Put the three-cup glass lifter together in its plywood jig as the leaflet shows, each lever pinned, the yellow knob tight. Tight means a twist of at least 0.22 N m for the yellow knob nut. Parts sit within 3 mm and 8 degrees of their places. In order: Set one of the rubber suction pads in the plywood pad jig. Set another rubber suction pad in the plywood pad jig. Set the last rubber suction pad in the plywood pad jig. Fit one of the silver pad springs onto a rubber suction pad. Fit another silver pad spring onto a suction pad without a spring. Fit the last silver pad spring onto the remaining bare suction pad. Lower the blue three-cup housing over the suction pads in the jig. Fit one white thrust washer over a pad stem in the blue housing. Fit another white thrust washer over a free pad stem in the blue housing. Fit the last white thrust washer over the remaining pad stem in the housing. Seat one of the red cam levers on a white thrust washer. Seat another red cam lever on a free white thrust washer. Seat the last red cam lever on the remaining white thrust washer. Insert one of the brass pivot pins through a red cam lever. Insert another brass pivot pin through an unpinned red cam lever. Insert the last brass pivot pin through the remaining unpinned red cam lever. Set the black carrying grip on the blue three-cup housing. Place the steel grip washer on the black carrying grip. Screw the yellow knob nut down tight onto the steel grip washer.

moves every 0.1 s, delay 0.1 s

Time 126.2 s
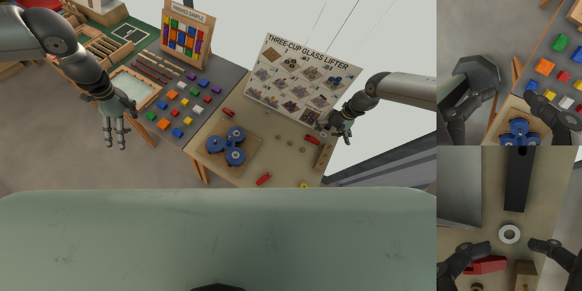C564 R627672348500600500591500459046t500468629i523603629m500531631r477600631e626552290 L418622332500600500522500598039t500529645i523398629m500473646r477398629e367524286

R500507499
R501514498
R501516498
R500514499
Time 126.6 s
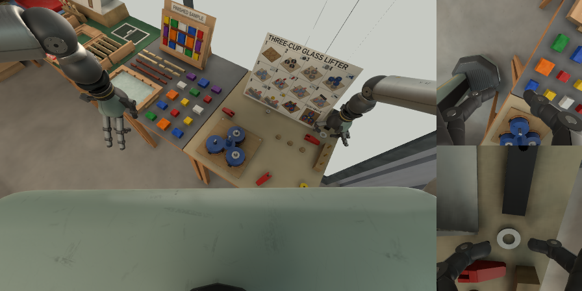C564 R627676348500600500591500459046t500468629i523603629m500531631r477600631e625554291 L418622332500600500522500598039t500529645i523398629m500473646r477398629e367524286

hold
R499502499
R499502499t500505501m500497501r500502498
Rt500509501m500493501
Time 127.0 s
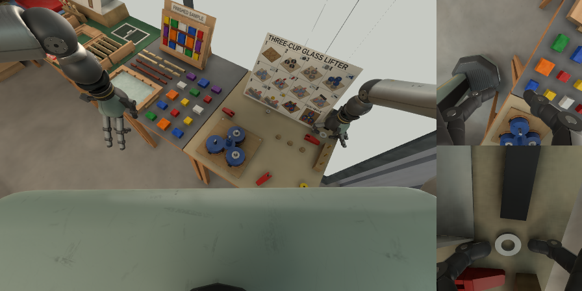C564 R628679348500600500591500459045t500468628i523603629m500531630r477600631e624556292 L418622332500600500522500598039t500529645i523398629m500473646r477398629e367524286

Rt500512501m500490501
Rt500510500m500489501
Rt500499500i500499501m500499500
Rt500499499i500496503m500498498r500499500
